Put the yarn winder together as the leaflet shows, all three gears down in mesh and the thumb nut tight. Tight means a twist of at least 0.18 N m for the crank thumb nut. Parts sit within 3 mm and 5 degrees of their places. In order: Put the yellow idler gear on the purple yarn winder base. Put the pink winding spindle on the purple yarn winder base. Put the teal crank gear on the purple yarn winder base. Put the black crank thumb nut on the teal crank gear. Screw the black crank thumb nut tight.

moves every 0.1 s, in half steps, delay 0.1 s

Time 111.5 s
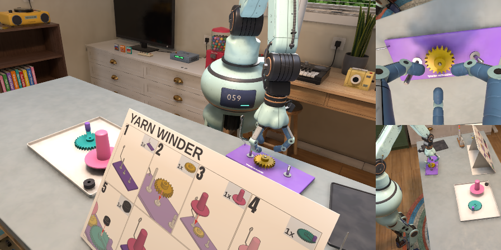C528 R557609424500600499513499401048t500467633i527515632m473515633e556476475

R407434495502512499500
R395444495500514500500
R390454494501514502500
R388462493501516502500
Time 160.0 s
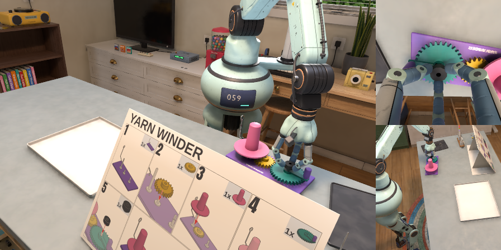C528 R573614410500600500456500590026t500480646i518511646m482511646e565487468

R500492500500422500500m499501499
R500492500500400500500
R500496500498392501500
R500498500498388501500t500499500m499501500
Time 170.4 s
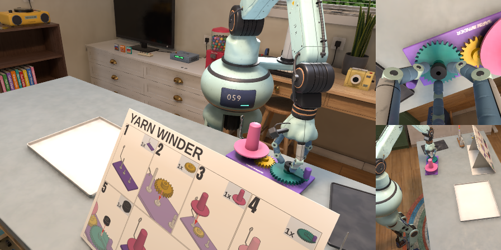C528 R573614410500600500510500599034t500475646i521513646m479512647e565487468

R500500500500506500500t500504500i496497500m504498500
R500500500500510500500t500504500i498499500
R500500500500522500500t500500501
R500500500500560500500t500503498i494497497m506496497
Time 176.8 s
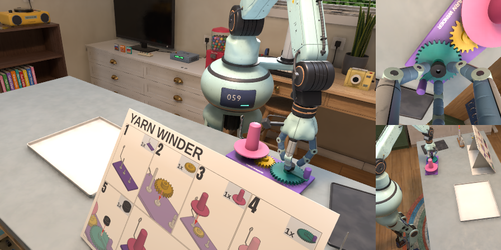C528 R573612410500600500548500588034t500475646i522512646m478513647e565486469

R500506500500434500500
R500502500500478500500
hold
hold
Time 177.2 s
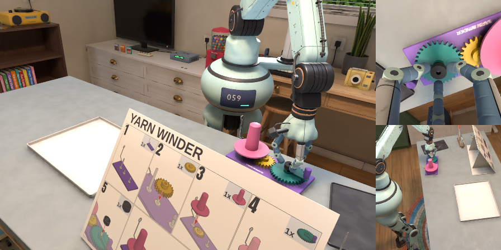C528 R573613410501600500510500599034t500475646i522512646m478513647e565487468

R500500500500502500500t500504500i496498500m505497499
R500500500500506500500
R500500500500512500500i496498500m505497500
R500500500500522500500t500504500i496498500m504498500
R500500500500558500500t500501500i497499499m502499499
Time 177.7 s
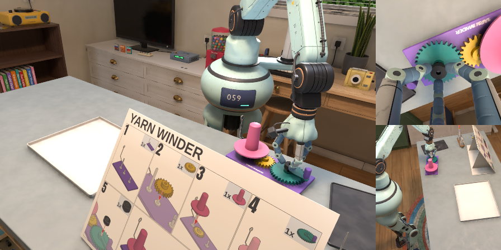C528 R573613410501600500515500599027t500479646i519511647m482511647e565487468

R500502500500596500500t500505498i492496496m507495496
R500502500500614500500t500508496i488494494m511492494
R500502500500616500500t500509496i487494494m511492494
R500500500500616500500
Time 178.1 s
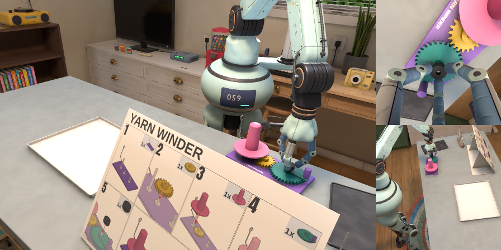C528 R573614410500600500569500572024t500480646i518510646m483510646e565487468

R500500500501614498500
R500502500501618498500t500505498i492496496m508495496
R500502500500616500500t500503499i495498498m505497498
R500502500500616500500
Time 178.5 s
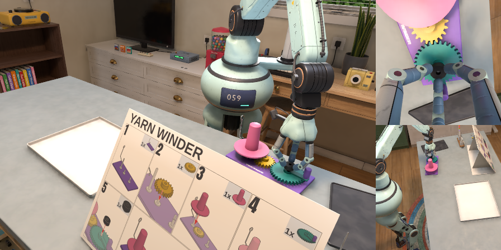C528 R573614410500600500600500492023t500480646i517510646m483510646e565487468

R500502500499614498500
R500502500501616498500
R500502500501618498500
R500502500500616500500
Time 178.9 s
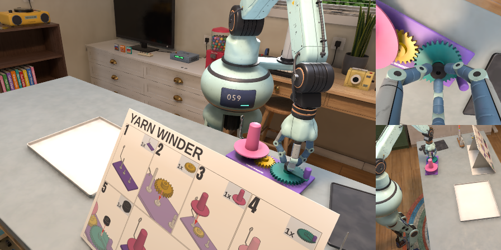C528 R573614410500600500558500418025t500480646i518510646m483510646e565487468

R500500500500616500500
R500502500499614498500
R500502500499616498500
R500502500502614499500
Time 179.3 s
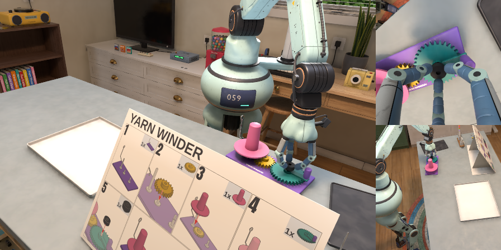C528 R573614410500600500474500404025t500480646i518510646m483510646e565487468

R500502500502614499500t500504498i494497497m506495497
R500502500499614498500
R500502500499616498500
R500500500500616500500
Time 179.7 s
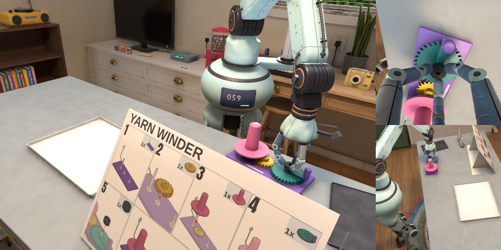C528 R573614410500600500409500458025t500480646i518510646m483510646e565487468

R500502500500614500500
R500502500500616500500
R500500500500616500500
R502502499500616500500
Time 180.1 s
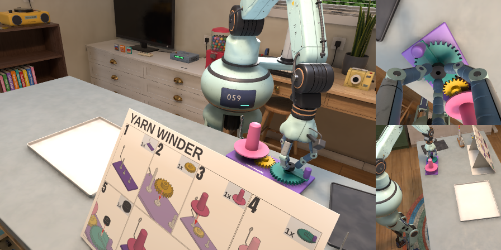C528 R573614410500600500410500543025t500479646i518510646m483510646e565487468

R500502500500606500500
R500500500500568500500
hold
hold
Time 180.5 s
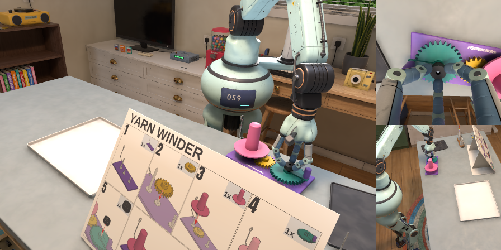C528 R573614410500600500461500592024t500480646i518510646m483510646e565487468

R500502500500500500500
Rt500503499i496498499m504497498
R499500498500496500500t500501500i499499500m501499500
R499498498500488500500t500499500i501501500m499501500
R500498500500470500500t500497500i502501500m498501500
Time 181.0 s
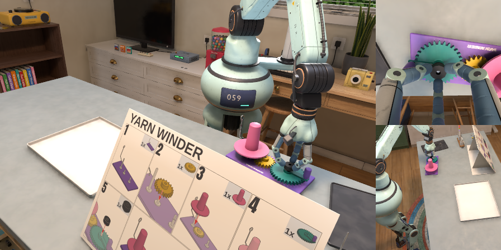C528 R573614410500600500462500592025t500479646i518510646m482510646e565487468

R500498500500450500500
R500498500500430500500
R500500500500412500500i502501500m498502500
R500500500500404500500t500499500
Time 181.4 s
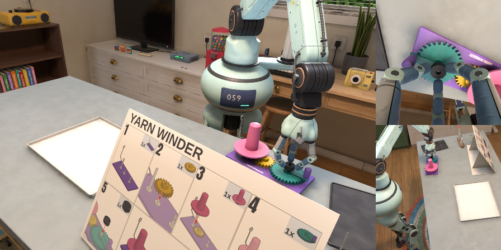C528 R573613410500600500431500573030t500477646i520511646m481511646e565487468

R500500500500402500500i502501500
R500500500498404501500i501501500m499501500
R500500500498404501500
R500504500500402500500
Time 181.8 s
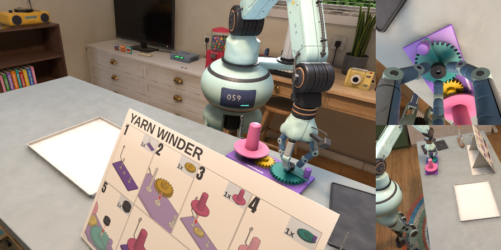C528 R573613410500600500400500509033t500476646i522512646m479512646e565486468

R500506500501404502500
R500510500501404502500
R500510500500410500500t500499500
R500508500500442500500
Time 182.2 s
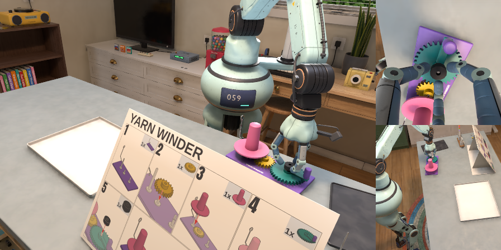C528 R573615410500600500420500440034t500476646i522512646m479513646e565487468

hold
hold
hold
R500500500500502500500t500503500i496498500m504498500
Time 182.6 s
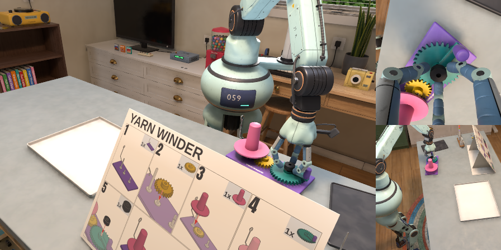C528 R573616410500600500438500422034t500475646i522512646m479513646e565488467

R500500500500504500500
R500500500500510500500t500503500
R500500500500522500500t500503501i496498500m504497500
R500500500500556500500t500503501i500501500m499500500
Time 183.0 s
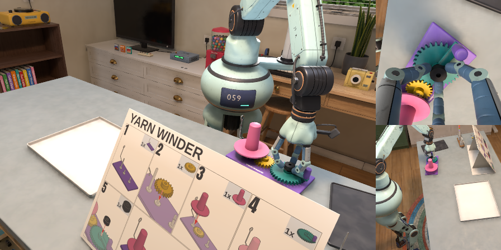C528 R573616410500600500433500426028t500478646i519511647m481512647e565488467

R500500500499588498500t500499500i499500499m501499499
R500500500499604498500t500507496i488494494m511493494
R500500500500606500500t500515492i479488488m521487488
R500500500500606500500t500520489i473485483m526484483
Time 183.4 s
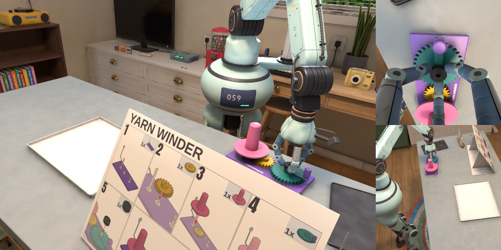C528 R573616410500600500402500482025t500479646i518509646m483511646e565488467

R500500500499606498500t500519490i474487484
R500498500499604498500t500518491m524485484
R500498500500606500500
R500498500500604500500
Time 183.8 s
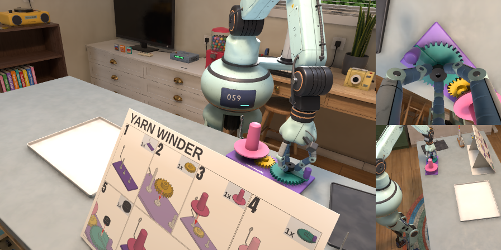C528 R573616410500600500418500558023t500480645i517509645m484510645e565488467

R500498500499598498500
R500498500499560498500
R500498500500522500500
hold
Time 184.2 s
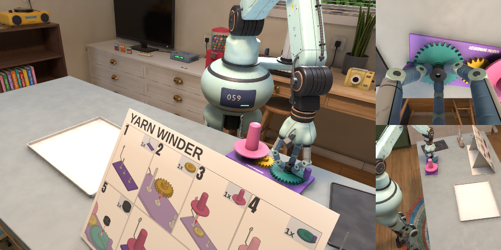C528 R573616410500600499463501593023t500480645i517509645m484510646e565488467

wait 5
R500496500
hold
hold
R500496500500494500500t500509496i486494493m513491493
R500494500500488500500t500499500i499500500m501500500
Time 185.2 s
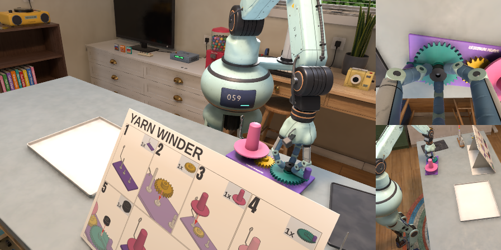C528 R573616410500600500462500593023t500480645i517509645m484510646e565488467

R500492500500472500500t500498500i502501500m498501500
R500490500500450500500t500498500m499502500
R500490500500428500500m500501499
R500492500500412500500
